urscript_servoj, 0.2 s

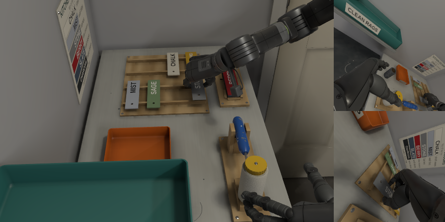R joints 7 44 -17 111 -3 -92 31, 402 -447 44, -19 -50 -85, 93 -36 1, 21, tips 15 21 124, 15 71 125, 7 43 69, -10 40 61, -21 39 55. L joints 29 27 -17 103 69 -60 58, 511 78 232, -6 -94 -33, -98 -1 19, 96, tips 15 12 123, 21 -106 124, 4 -106 125, -13 -107 122, -28 -104 102. Torso joints 396. Base. Camera 809 358 721, -27 -71 -66, -93 38 -3
servoj([0.1304, 0.7593, -0.2901, 1.9301, -0.0456, -1.6029, 0.5468]) # right
rq_move(200) # right
set_thumb([0.015, 0.021, 0.124]) # right
set_index([0.015, 0.071, 0.125]) # right
set_middle([0.007, 0.043, 0.069]) # right
set_ring([-0.010, 0.040, 0.061]) # right
set_little([-0.021, 0.039, 0.055]) # right
servoj([0.5026, 0.4738, -0.2981, 1.8037, 1.2041, -1.0521, 1.0147]) # left
rq_move(0) # left
set_thumb([0.015, 0.012, 0.123]) # left
set_index([0.021, -0.106, 0.124]) # left
set_middle([0.004, -0.106, 0.125]) # left
set_ring([-0.013, -0.107, 0.122]) # left
set_little([-0.028, -0.104, 0.102]) # left
set_torso([0.396])
set_base([0.000, 0.000, 0.0000])

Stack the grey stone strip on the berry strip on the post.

servoj([0.0234, 0.8275, -0.2239, 2.0904, -0.0051, -1.6762, 0.5728]) # right
rq_move(239) # right
set_thumb([0.016, 0.039, 0.120]) # right
set_index([0.017, 0.054, 0.121]) # right
set_middle([0.007, 0.043, 0.067]) # right
set_ring([-0.010, 0.040, 0.059]) # right
set_little([-0.021, 0.039, 0.054]) # right
servoj([0.5015, 0.4739, -0.2980, 1.8042, 1.2039, -1.0515, 1.0142]) # left
set_base([0.000, 0.000, 0.0001])
